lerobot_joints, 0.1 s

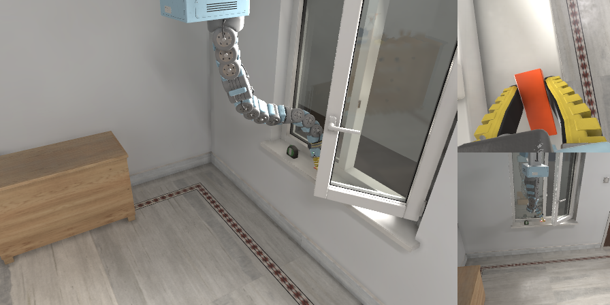R joints 41 6 -15 16 -53 -24 69, 561 -292 55, 1 -47 -88, -100 2 -2, 29. Torso joints 269. Base. Camera -834 -1276 1104, 52 69 -50, 80 -60 1
{"j1.pos": 40.8, "j2.pos": 6.3, "j3.pos": -14.6, "j4.pos": 15.6, "j5.pos": -53.0, "j6.pos": -24.1, "j7.pos": 68.6, "grip.pos": 32, "t1.pos": 269.5, "forward.pos": 0.0, "left.pos": 0.0, "turn_left.pos": 0.0}

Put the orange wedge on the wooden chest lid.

{"j1.pos": 41.2, "j2.pos": 4.7, "j3.pos": -17.1, "j4.pos": 17.8, "j5.pos": -56.9, "j6.pos": -24.6, "j7.pos": 62.2, "grip.pos": 25, "t1.pos": 268.2, "forward.pos": 0.0, "left.pos": -0.2, "turn_left.pos": 0.0}
